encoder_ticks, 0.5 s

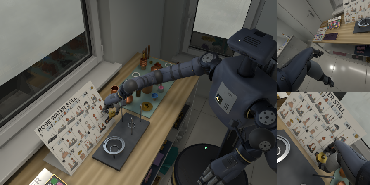R joints 55 31 -42 92 24 -98 57, 642 -245 128, 0 -1 -100, 89 -45 0, 21, tips 15 22 124, 14 71 125, 6 45 63, -10 42 56, -22 42 51. L joints 50 78 -10 128 83 -99 40, 410 351 312, 0 0 -100, -100 0 0, 96, tips 15 12 123, 21 -106 124, 4 -106 125, -13 -107 122, -28 -104 102. Torso joints 591. Base. Camera 810 645 1077, -26 -70 -66, -94 33 2
2678,2401,1569,3095,2321,931,2699,21,15,22,124,14,71,125,6,45,63,-10,42,56,-22,42,51,2614,2940,1931,3507,2989,919,2505,96,15,12,123,21,-106,124,4,-106,125,-13,-107,122,-28,-104,102,591,0,0,2048

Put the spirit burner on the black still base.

2727,2225,1498,2963,2266,971,2705,6,16,35,122,16,58,122,6,45,62,-11,42,56,-21,41,52,2616,2939,1931,3506,2990,918,2505,96,15,12,123,21,-106,124,4,-106,125,-13,-107,122,-28,-104,102,591,0,0,2048
